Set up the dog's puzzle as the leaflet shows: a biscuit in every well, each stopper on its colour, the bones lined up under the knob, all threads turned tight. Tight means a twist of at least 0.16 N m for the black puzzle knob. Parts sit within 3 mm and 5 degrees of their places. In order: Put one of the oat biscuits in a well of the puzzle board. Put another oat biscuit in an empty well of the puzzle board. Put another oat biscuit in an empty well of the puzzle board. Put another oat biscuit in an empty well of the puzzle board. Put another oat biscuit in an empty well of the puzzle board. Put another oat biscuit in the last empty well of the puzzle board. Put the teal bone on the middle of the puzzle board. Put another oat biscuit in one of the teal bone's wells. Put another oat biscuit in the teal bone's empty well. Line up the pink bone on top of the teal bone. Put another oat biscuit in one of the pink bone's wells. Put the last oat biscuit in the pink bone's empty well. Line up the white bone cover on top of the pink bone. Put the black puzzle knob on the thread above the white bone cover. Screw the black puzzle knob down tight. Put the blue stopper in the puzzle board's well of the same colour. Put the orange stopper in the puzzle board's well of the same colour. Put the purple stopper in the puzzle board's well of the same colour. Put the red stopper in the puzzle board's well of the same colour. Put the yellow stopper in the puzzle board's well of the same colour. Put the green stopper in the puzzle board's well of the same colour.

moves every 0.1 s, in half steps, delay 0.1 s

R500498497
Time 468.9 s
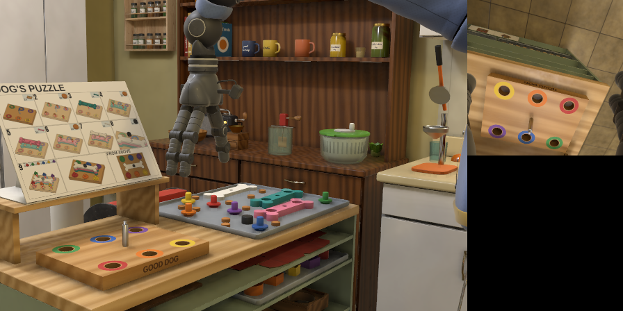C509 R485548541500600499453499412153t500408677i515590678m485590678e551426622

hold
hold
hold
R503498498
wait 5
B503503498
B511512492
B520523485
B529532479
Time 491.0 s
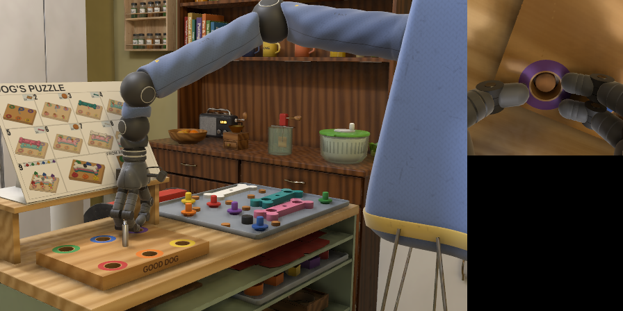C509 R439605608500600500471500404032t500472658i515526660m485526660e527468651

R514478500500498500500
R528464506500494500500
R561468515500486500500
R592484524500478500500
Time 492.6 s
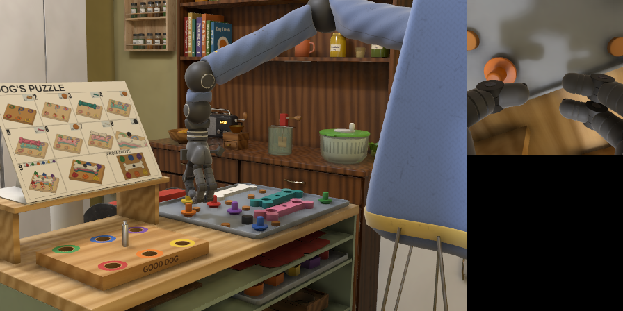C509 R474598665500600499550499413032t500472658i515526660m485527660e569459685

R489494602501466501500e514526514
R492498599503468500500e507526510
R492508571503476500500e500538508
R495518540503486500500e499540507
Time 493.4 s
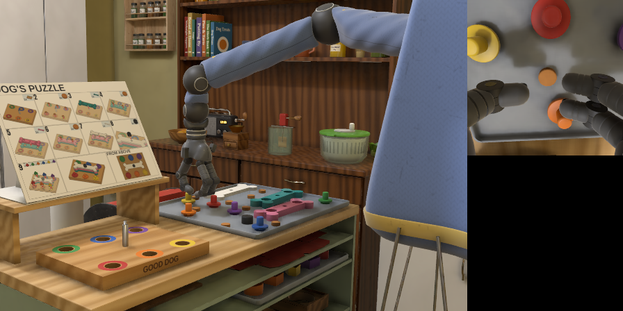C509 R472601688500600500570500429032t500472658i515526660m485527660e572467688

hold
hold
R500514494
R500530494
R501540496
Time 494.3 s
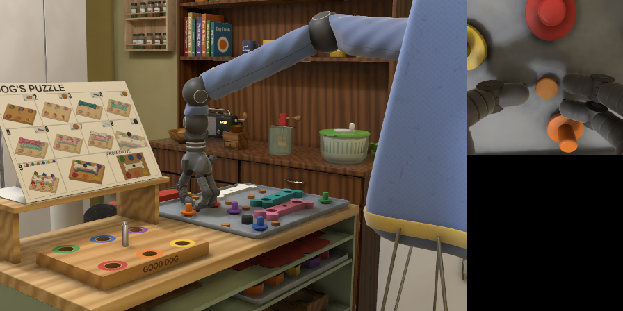C509 R472612687500600500570500429030t500473658i515526660m485526660e570474688

R501504499i500495500m500496500
Rt500503500i500495500m500496500
Rt500502500i500495500m500496500
Rt500502500m500496500
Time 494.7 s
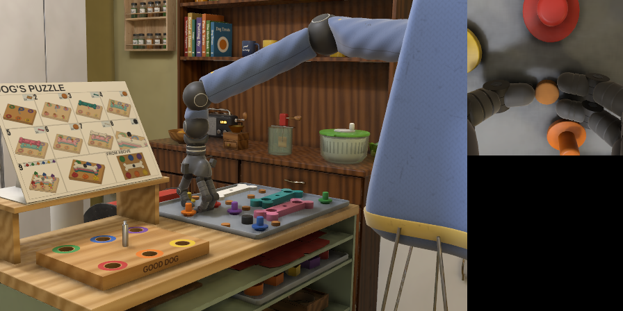C509 R472613687500600500570500429019t500478658i515519660m485521659e570475688

Rt500503500i500496500m500496500
Rt500498500i500501500m500496500
Rm500496500
Rt500499500i500500501m500501500
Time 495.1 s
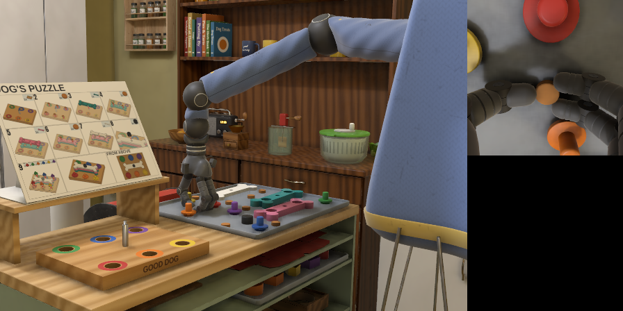C509 R472613687500600500570500429017t500479658i515518660m485517659e570475688

Rt500503499i500498500m500501500
Rt500505499i500497500m500500499
Rt500505498i500496499m500497499
hold
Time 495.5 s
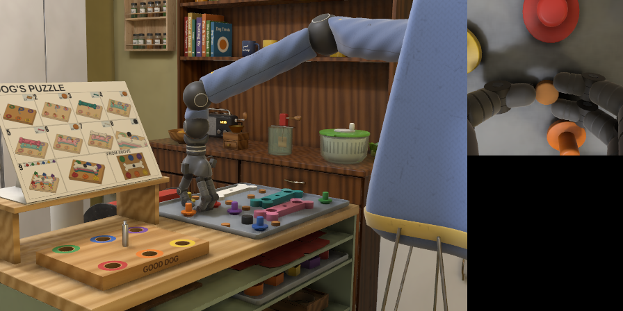C509 R472613687500600500570500429015t500480658i515517660m485517659e570475688

Ri500496499m500497499
Rt500503499m500497499
hold
Rt500504499i500496498
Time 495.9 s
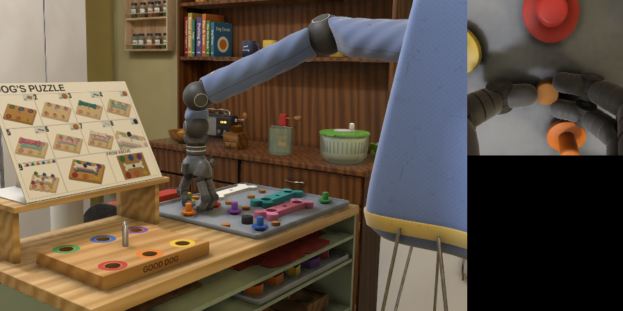C509 R472613687500600500570500429013t500481657i515516659m485516659e569475688

Ri500496499m500497499
hold
hold
R501476496
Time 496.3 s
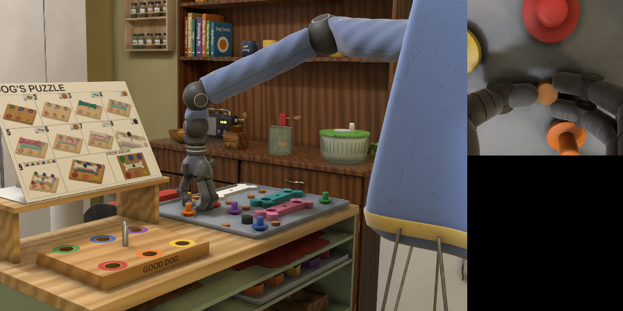C509 R472613687500600500570500429012t500482658i515516659m485516659e569475688

R500452492
R501432473500506500500e507464499
R504430450500512500500i500495498m500497499e506464497
R505440424500518500500e501474496
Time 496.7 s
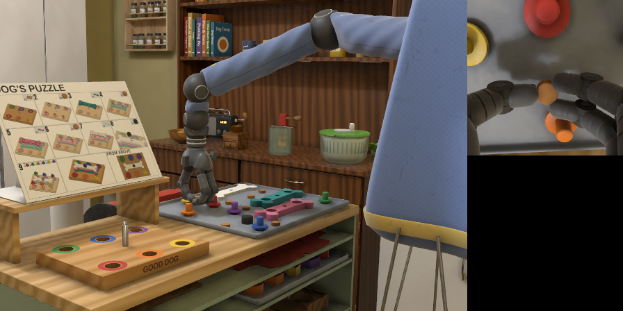C509 R473601682499600500567501425012t500482658i515516660m485515659e572467688

R508458407499520499500
R507470397499524499500
R507476397500526500500
R505478392500526500500
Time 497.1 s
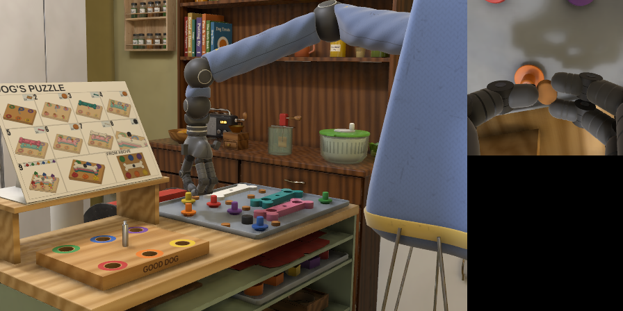C509 R474595664499600500555501416011t500482658i515515660m485515659e571465687

R504478394499524499500e473496485
R497476393499526499500
R488476395499526499500
R477476395499528499500
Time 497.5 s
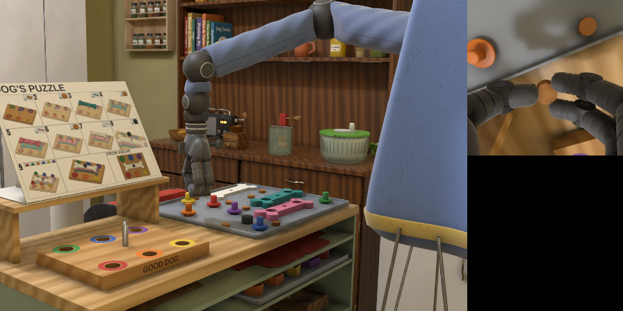C509 R473590639500600500535501406011t500482658i515515660m485515659e564464683

R467476400499528499500e436484454
R456476405499528499500e428466440
R446474410500528500500e430474440
R436474417500528500500e432500444
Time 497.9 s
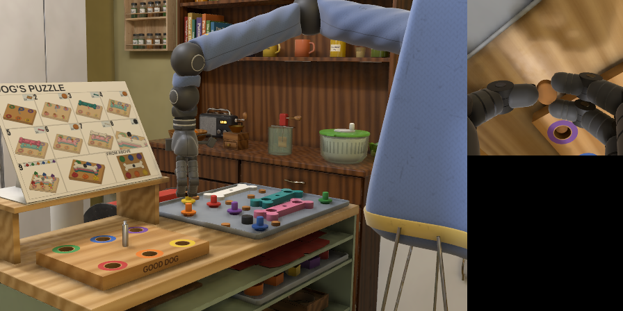C509 R464585619500600500514500401011t500482658i515515660m485515659e550458671

R430476425500528500500e433508442
R422478431499526501500e432502435
R418482435499526501500e430480420
R415486438500526500500e432482416
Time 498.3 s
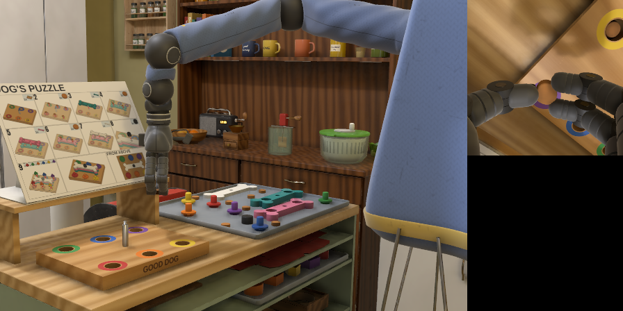C509 R450581606500600500497500400011t500482658i515515660m485515659e535457656

R413496437501524501500
R421512444500522503500
R429530452500520503500
R445544465500516503500
